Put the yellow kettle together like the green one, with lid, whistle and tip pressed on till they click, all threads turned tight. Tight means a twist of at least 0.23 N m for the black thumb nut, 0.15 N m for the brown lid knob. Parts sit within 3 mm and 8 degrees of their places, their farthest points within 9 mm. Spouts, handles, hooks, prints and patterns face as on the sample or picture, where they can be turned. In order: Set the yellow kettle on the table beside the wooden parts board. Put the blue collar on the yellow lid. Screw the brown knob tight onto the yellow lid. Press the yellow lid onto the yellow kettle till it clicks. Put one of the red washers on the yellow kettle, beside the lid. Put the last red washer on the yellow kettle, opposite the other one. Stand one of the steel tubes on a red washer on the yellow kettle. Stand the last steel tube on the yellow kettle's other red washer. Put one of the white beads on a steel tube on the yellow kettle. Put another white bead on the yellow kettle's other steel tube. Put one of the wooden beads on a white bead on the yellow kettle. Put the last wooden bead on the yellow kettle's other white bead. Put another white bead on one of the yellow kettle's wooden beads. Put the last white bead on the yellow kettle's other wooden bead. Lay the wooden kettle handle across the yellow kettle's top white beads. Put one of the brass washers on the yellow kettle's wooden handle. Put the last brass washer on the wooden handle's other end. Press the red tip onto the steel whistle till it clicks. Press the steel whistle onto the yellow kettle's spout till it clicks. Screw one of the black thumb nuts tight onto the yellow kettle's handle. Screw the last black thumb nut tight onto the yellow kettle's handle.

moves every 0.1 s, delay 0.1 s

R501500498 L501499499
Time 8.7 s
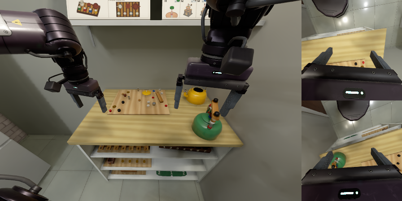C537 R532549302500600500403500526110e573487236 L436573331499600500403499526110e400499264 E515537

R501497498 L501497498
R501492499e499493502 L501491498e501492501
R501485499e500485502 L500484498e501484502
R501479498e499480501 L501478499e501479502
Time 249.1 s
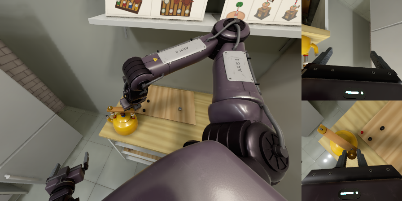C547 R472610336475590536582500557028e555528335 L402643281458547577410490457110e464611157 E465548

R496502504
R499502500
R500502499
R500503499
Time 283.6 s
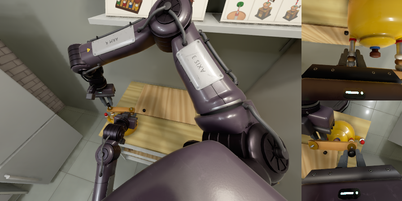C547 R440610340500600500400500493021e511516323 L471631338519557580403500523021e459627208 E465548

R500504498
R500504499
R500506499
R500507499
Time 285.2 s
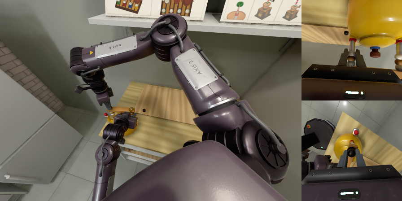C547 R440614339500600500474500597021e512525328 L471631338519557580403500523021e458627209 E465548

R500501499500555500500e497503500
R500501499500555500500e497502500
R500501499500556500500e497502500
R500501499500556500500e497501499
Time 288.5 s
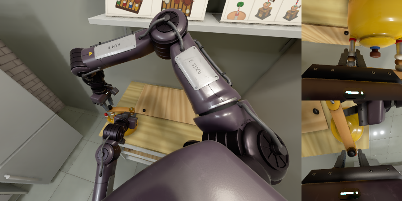C547 R440614339500600500489500401033e511521326 L472631338519557580403500523021e459627208 E465548

R501499499500447500500
R501499499500447500500
R500499499500446500500e497497497
R500499499500447501500e499501500
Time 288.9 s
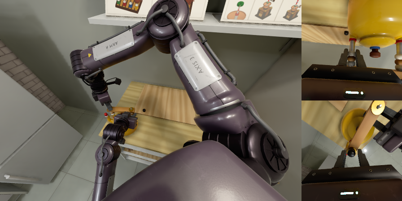C547 R441614339501600500557500418033e510517323 L471631338519557580403500523021e459627209 E465548

R500500499500447501500e499503501
R501500499500447500500e498504501
R500499499500447500500
R500499499500447500500e497500499
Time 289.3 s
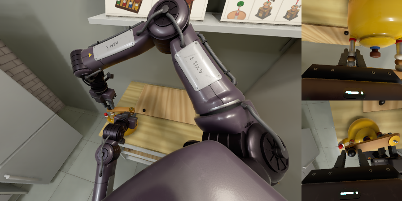C548 R440614339500600500600500495033e510516323 L471631338519557580403500523021e459627208 E465548

R500499499500446500500e498504502
R501500499500446500500e499502501
R501500499500447500500e499500499
R500499499500447500500e498501499
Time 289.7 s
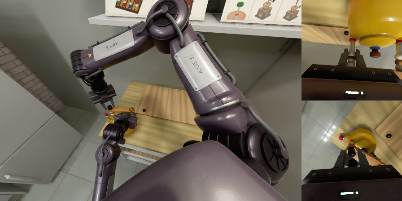C548 R440614339500600500579500562033e510517323 L471631338519557580403500524021e459627208 E465548

R500499499500447500500e498501499
R500499499500446500500e499500499
R501499499500446500500e499502501
R501499498500447500500e499503502
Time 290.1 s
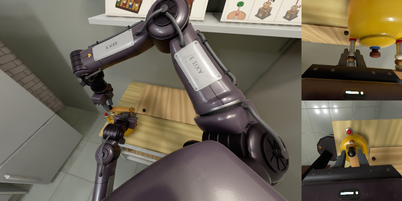C547 R440614339500600500509500600033e510517323 L471631338519557580403500523021e459627208 E465548

R500500499500447500500
R500500499500446500500e498501499
R500499498500446500500e500503501
R501500499500447500500
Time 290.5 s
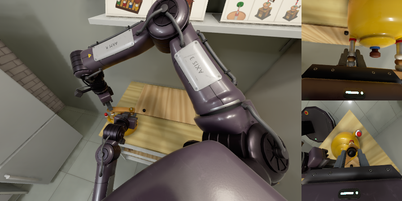C547 R440614339500600500434500575033e510517323 L472631338519557580403500523021e459627208 E465548

R500499499500447500500e496494494
R500499499500451500500
R501500499500469500500
R501499499500489500500
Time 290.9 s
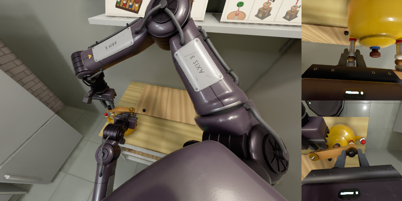C547 R440614339500600500401500510033e510514321 L471631338519557580403500523021e459627208 E465548

hold
R500499499500501500467
hold
hold
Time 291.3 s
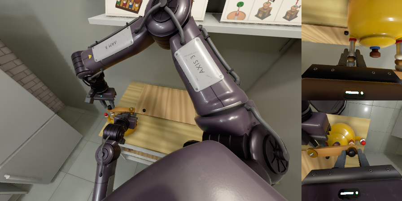C547 R440614339500600500400500506033e509513320 L471631338519557580403500523021e459627208 E465548

hold
hold
hold
R500500499500503500500
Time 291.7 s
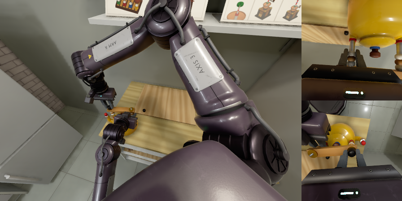C547 R440614339500600500400500507023e509513320 L471631338519557580403500523021e459627208 E465548

R500500499500523500500
R500501499500544500500
R500501499500553500500
R500502499500555500500
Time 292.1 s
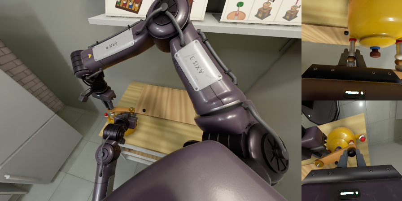C547 R440614339500600500413500549023e510516322 L471631338519557580403500523021e458627209 E465548

R500502499500555500500
R500502499500554500500
R500502499500555500500
R500502498500555500500
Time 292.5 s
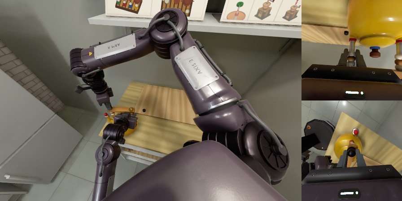C547 R440614339500600500477500597023e511522327 L471631338519557580403500523021e458627209 E465548

R500502498500555500500e499506502
R501502498500555500500e499501500
R501501498500555500500e499502500
R500501498500555500500e498502500
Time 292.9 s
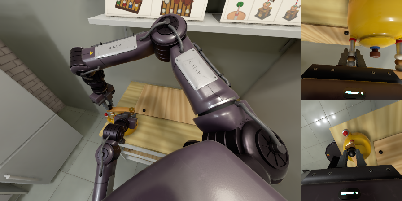C547 R440614339500600500556500583023e512525328 L471631338519557580403500523021e459627209 E465548

R500501498500555500500e498503500
R500501498500555500500e498500499
R500501498500555500500e498502500
R500501498500555500500e498502500
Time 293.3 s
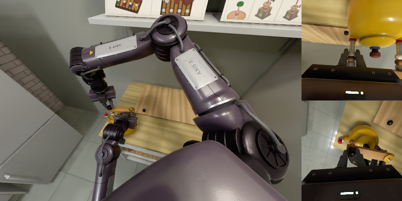C547 R440614339500600500600500503023e512525328 L471631338519557580403500523021e458627209 E465548

R500501498500555500500e497501499
R500501498500555500500e498502500
R500501498500554500500e497502500
R500501498500555500500e497502500
